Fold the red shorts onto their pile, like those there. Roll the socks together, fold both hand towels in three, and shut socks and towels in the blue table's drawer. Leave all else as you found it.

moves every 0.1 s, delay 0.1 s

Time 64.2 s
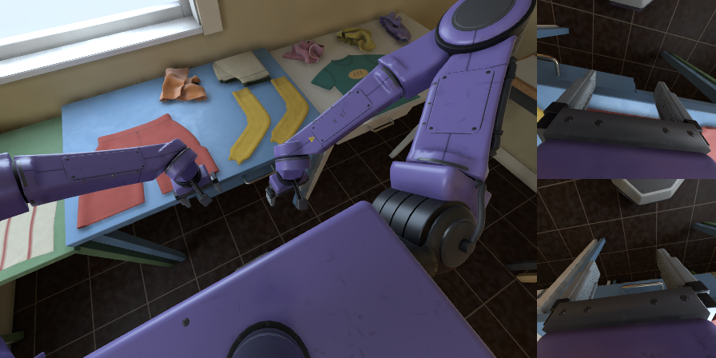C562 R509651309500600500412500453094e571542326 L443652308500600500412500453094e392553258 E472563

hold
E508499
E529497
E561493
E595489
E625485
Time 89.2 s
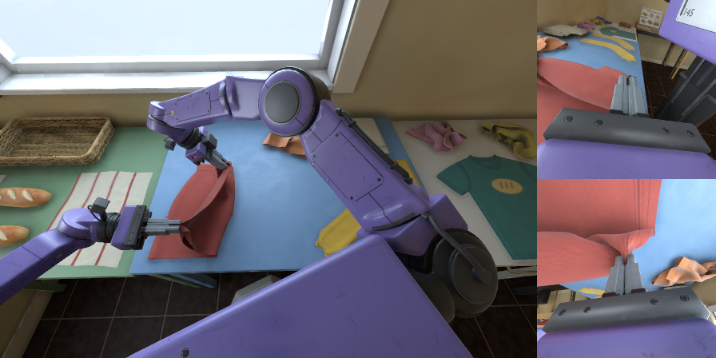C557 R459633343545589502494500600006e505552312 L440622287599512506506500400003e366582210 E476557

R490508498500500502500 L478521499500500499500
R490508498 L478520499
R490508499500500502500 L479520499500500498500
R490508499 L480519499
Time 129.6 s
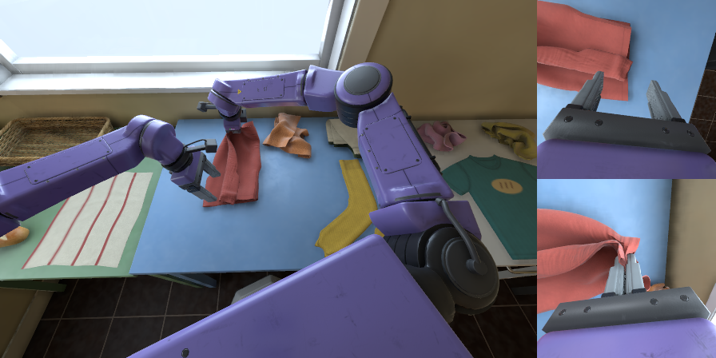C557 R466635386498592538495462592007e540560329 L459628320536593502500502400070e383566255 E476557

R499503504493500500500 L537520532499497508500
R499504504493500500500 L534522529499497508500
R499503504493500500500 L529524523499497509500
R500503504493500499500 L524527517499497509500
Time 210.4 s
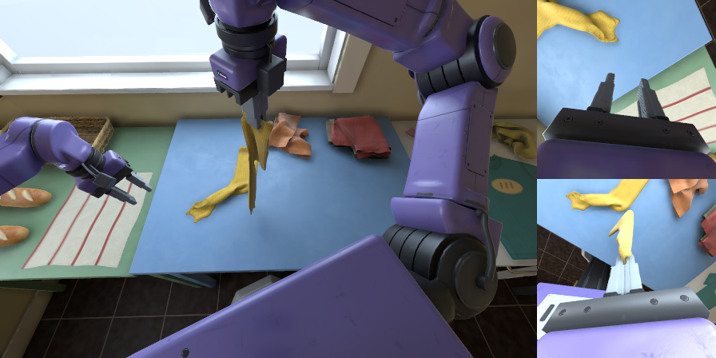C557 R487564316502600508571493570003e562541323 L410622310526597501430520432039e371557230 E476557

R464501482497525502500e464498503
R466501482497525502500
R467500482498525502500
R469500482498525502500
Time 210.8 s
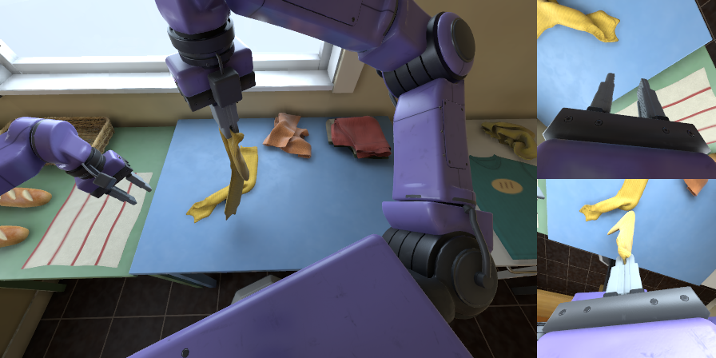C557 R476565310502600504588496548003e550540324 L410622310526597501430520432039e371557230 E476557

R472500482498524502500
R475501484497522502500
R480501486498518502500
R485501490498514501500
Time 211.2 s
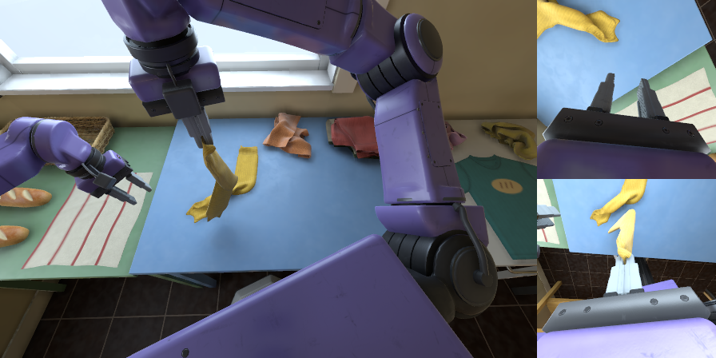C557 R467565304501600501597499524003e541542324 L410622310526597501430520432039e371557230 E476557

hold
R496500497
hold
R500500499500501500500
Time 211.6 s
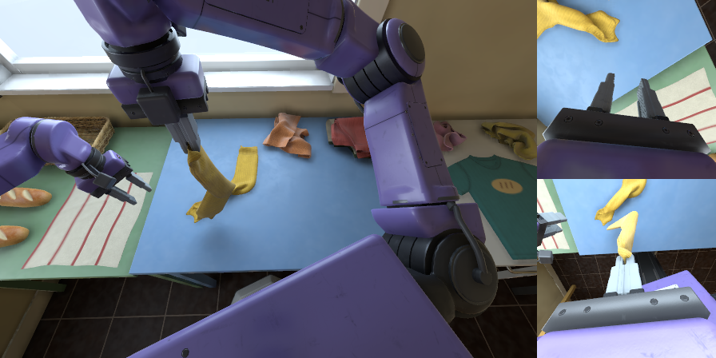C557 R464565302501600500599499515003e538542324 L410622310526597501430520432039e371557230 E476557

hold
hold
hold
hold
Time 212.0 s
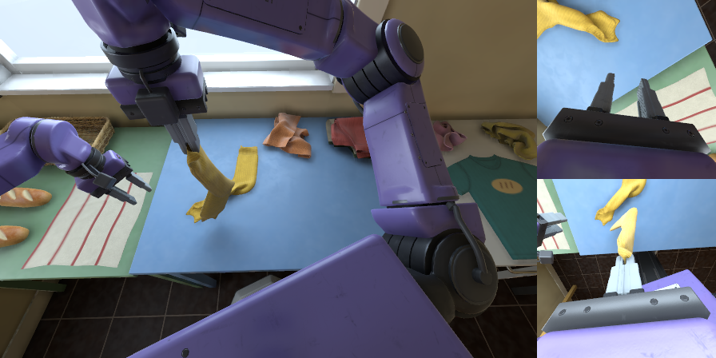C557 R464565302501600500599499514003e538543324 L410622310526597501430520432039e371557230 E476557

hold
hold
hold
hold
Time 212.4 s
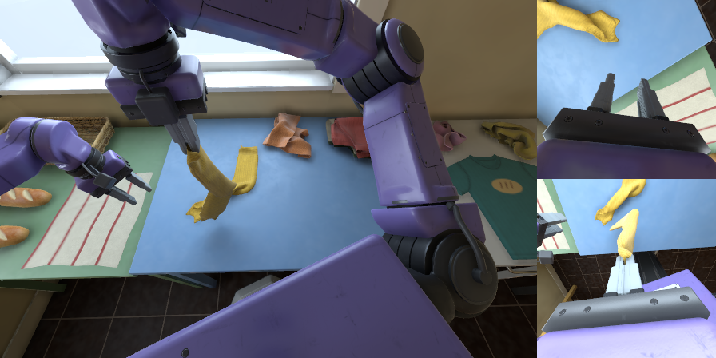C557 R464565302501600500599499514003e538543324 L410622310526597501430520432039e371557230 E476557

hold
hold
hold
R498500499500503500500
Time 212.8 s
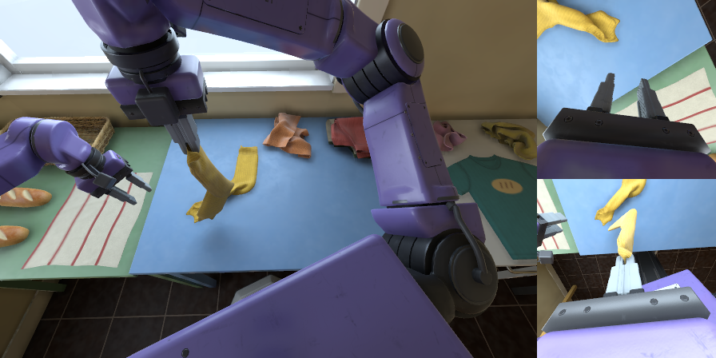C557 R464565302501600500599499514003e538543324 L410622310526597501430520432039e371557230 E476557

R495500497500507500500
R491500494500512500500
R487500492500516500500
R484500492500520500500
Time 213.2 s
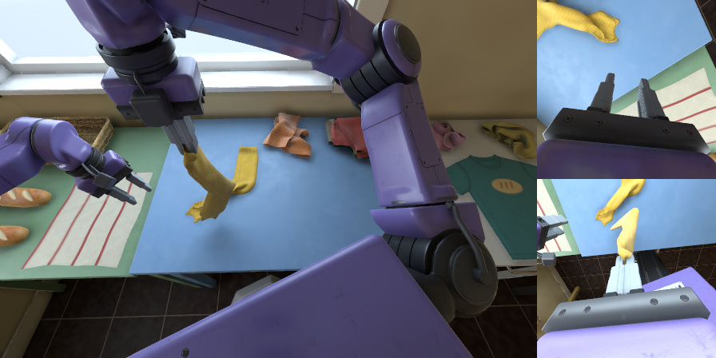C557 R462565301501600500600499507003e535543323 L410622310526597501430520432039e370557230 E476557

R482500492500523500500
R482500493500524501500e483497494
R482500494500525501500
R482500496500525501500
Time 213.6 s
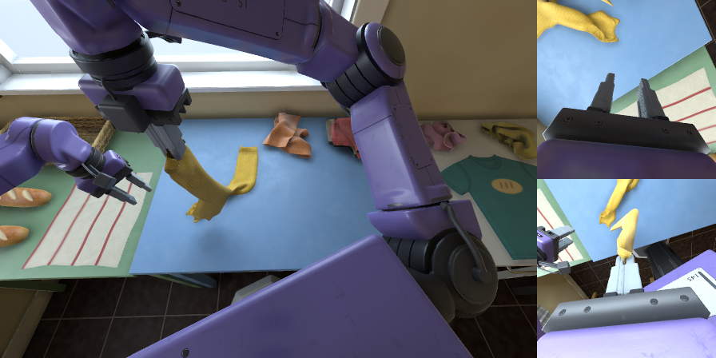C557 R457565299501600500598499482003e530542321 L410622310526597501430520432039e371557230 E476557

R483501497500525500500
R483501498500525500500
R483503499500525500500
R481508502500525500500
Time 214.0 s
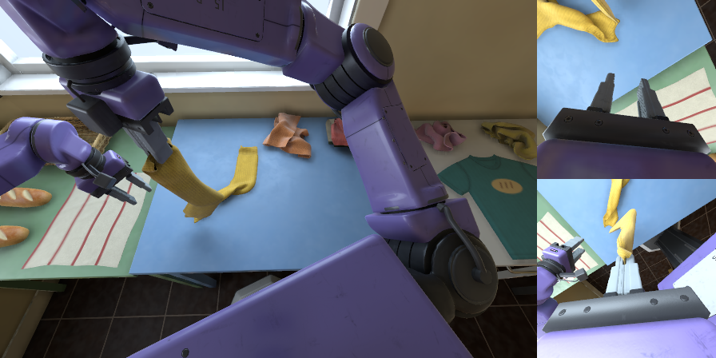C557 R451565298501600500590499456003e525543320 L410622310526597501430520432039e371557230 E476557

R482515504500524500500
R485521509500518500500
R491525512
R498526517500499501500
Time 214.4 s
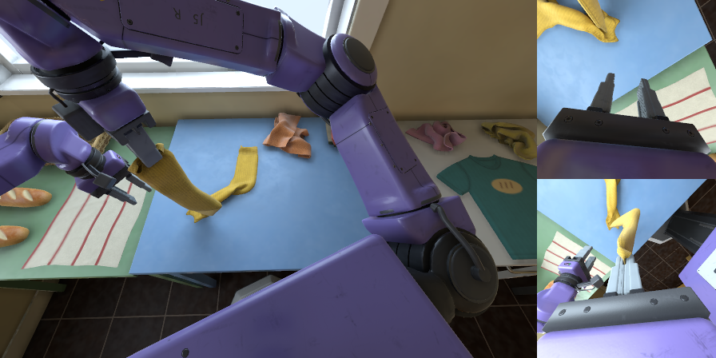C557 R446570299501600500577499436003e521547320 L410622310526597501430520432039e371557230 E476557

R505527521500490501500
R509527525500484500500
R512527527500481500500
R513526527500480500500
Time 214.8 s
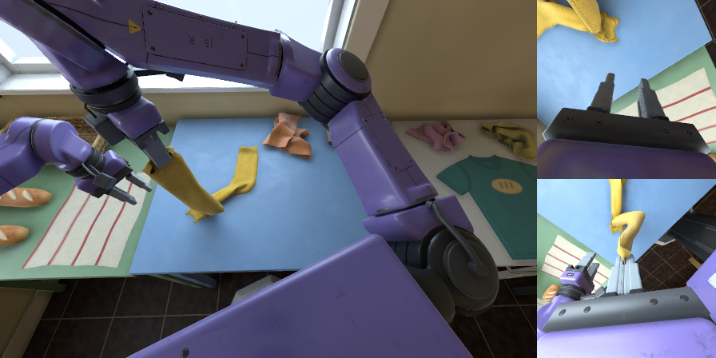C557 R446577305500600499581500441003e523552323 L410622310526597501430520432039e371557230 E476557

R513525525501480500500
R512522522501479500500
R511520519500477500500
R510518517500476500500
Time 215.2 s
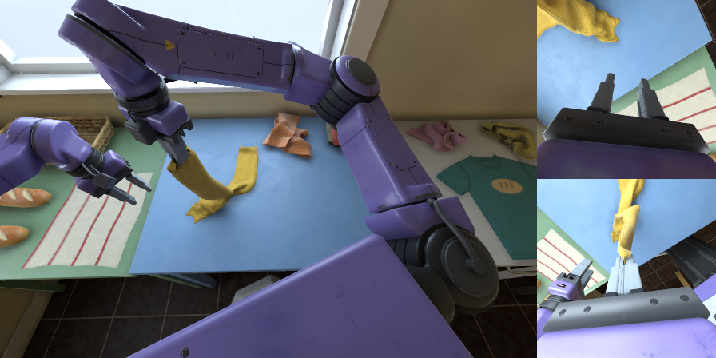C557 R451586314500600500593500463003e530556327 L410622310526596501430520432039e370557230 E476557

R509516516500475500500
R509515514500475500500
R509514514500475500500
R509514513500475500500
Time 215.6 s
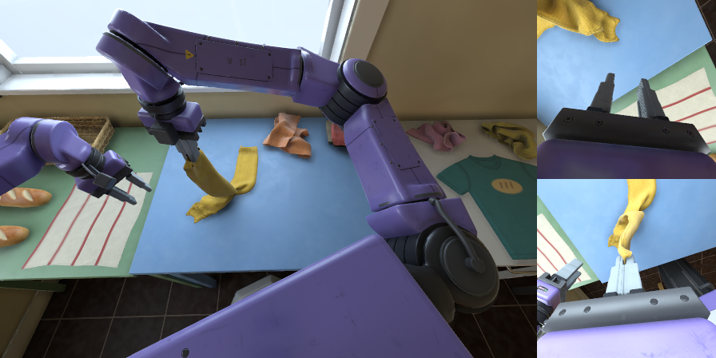C557 R454592319500600500599500490003e535558328 L410622310526596501430520432039e371557230 E476557

R509513512500475500500
R508513511500475500500
R508512511500475500500
R508512512500475500500
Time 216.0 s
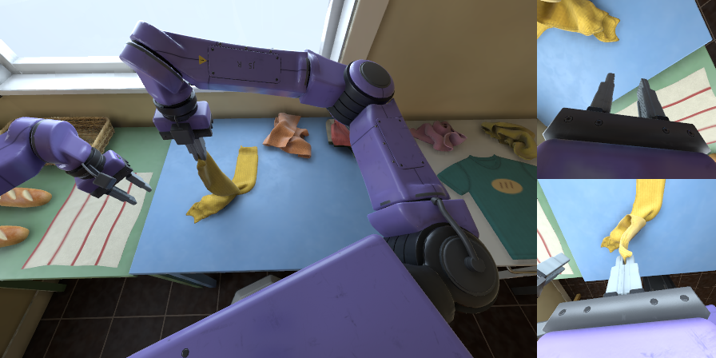C557 R456596323500600500598500517003e538559329 L410622310526597501430520432039e370557230 E476557

R508512512500475500500
R509513512500475500500
R508513511500475500500
R508513511501475500500
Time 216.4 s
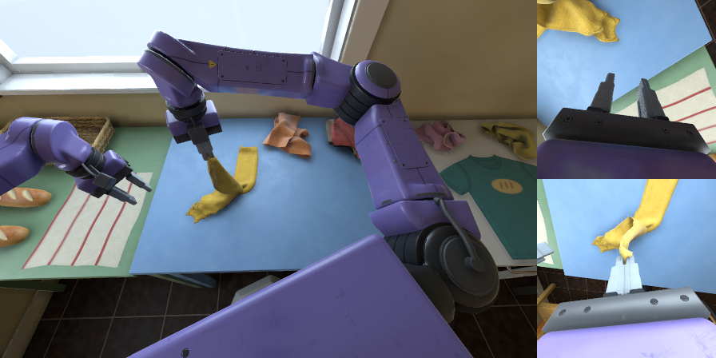C557 R459600327500600500590500544003e542559330 L410622310526597501430520432039e371557230 E476557

R508512511500475500500
R508512511500475500500
R509512511500475500500
R509512511500475500500
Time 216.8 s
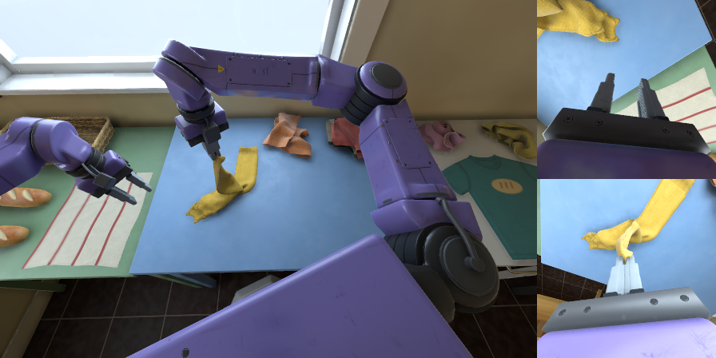C557 R461604330501600500575500566003e545560330 L410622310526597501430520432039e371557230 E476557

R509512510500475500500
R508512510500475500500
R508512510500475500500
R508512511500475500500e509505501
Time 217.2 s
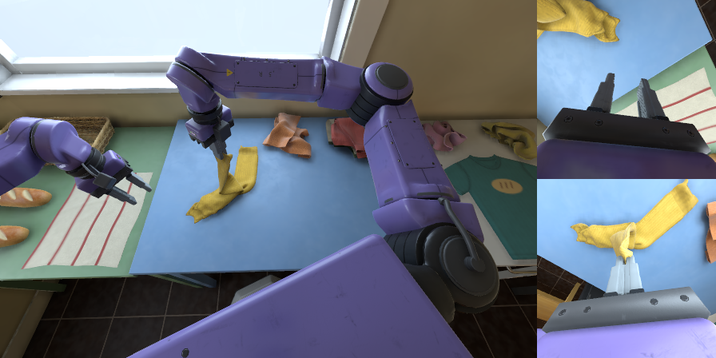C557 R464608333501600500557500582003e547560330 L410622310526597501430520432039e370557230 E476557

R508513511500475500500e510506501
R508514512500475500500
R508515513500476500500
R508516515500479500500
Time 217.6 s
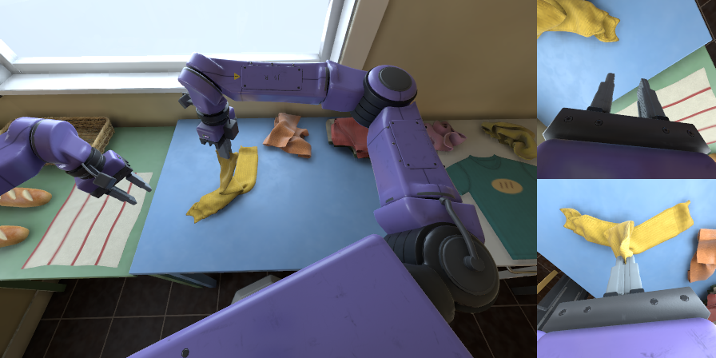C557 R466612337500600500529500596003e550562331 L410622310526597501430520432039e370557230 E476557

R508517517500482500500
R508519519500487500500
R508522522500490500500
R508524525500492500500
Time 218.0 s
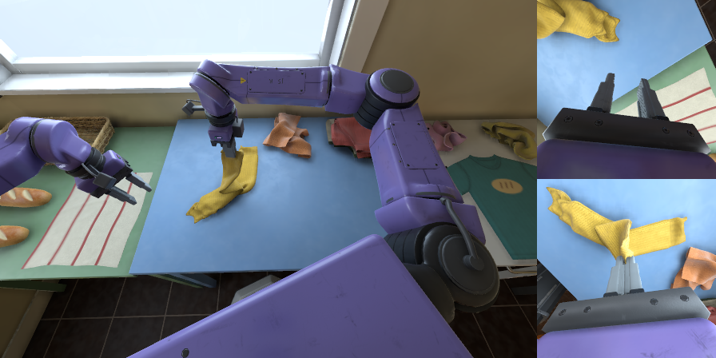C557 R469618343500600500510500600003e552564331 L410622310526597501430520432039e371557230 E476557

R508526527500493500500
R508526528501494501500
R508527528501494500500
R507527528501495500500
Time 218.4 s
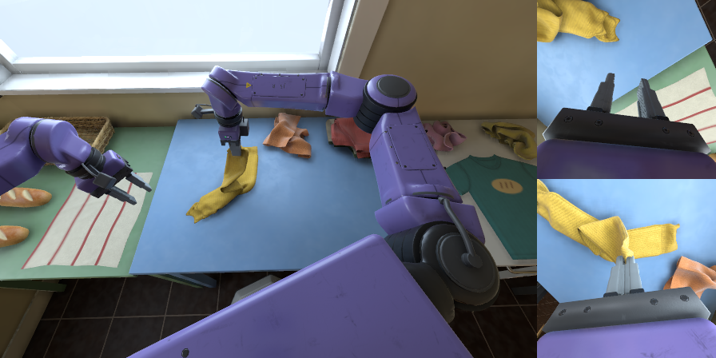C557 R471626351500600500502500600003e553567331 L410622310526597501430520432039e371557230 E476557

R506526527500496500500
R505527526
R504526526
R504526526
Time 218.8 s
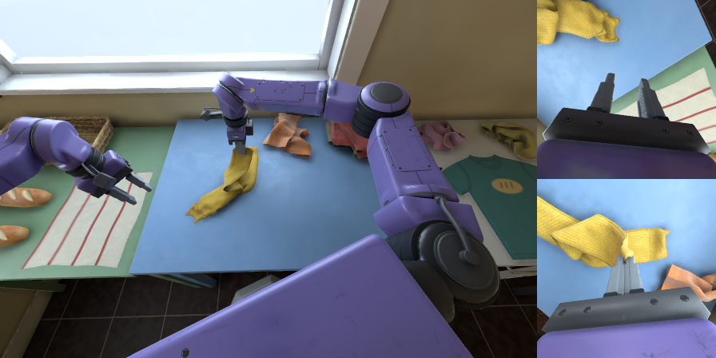C557 R473634360500600500498500600003e551571331 L410622310526597501430520432039e371557230 E476557

R504525526
R503525524
R503523522
R502519518
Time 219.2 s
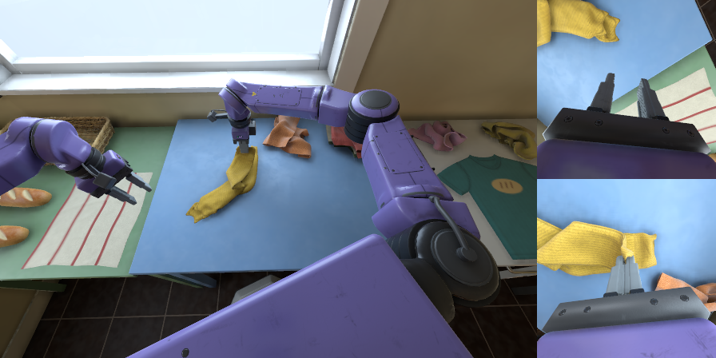C557 R474643368500600500498500600003e548575331 L410622310526597501430520432039e371557230 E476557

R502514513
R501508508
hold
hold
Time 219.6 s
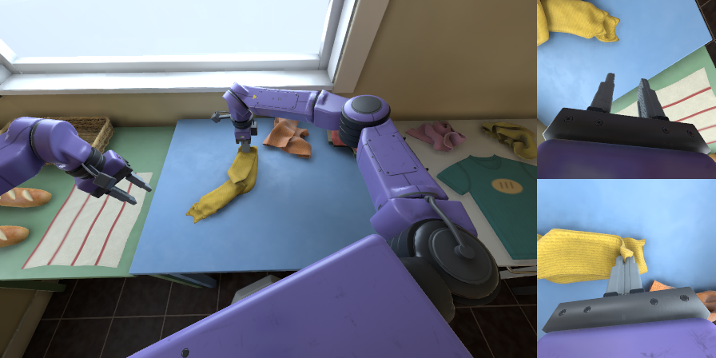C557 R475647372500600500498500600003e547577331 L410622310526597501430520432039e371557230 E476557

R500500500
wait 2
R500500501499500500511
R501499502499501500526
R501499502498502500500
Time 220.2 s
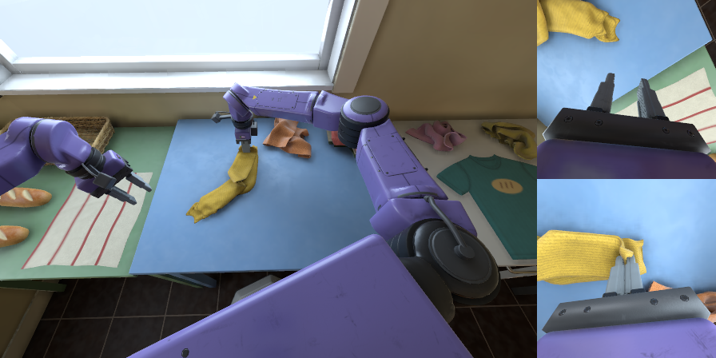C557 R475647372500600500498500600014e546577331 L410622310526597501430520432039e371557230 E476557

R501499503498502500514
R501499503498502500500
R501499503498502500515
R501499503498502500500
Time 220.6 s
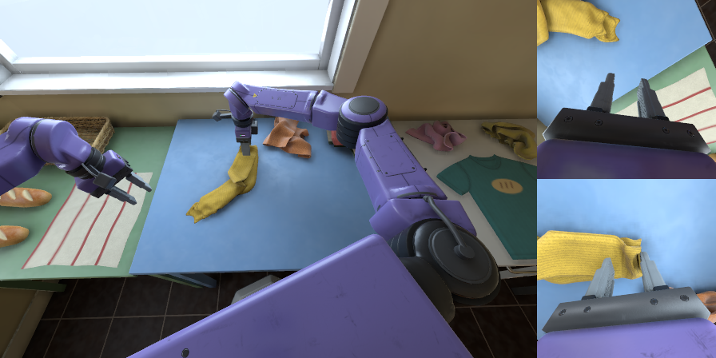C557 R475647373500600498500502600056e545577331 L410622310526597501430520432039e371557230 E476557

R501499502498502500500
R501501501498502500500
R501503501
R501507500498501500500
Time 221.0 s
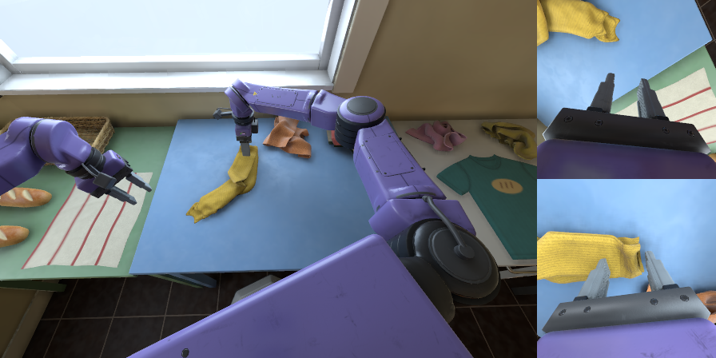C557 R475647374500600495503505600058e544578331 L410622310526597501430520432039e371557230 E476557

R500509500498500500500
R500511500
R500511500498500500500
R500509500
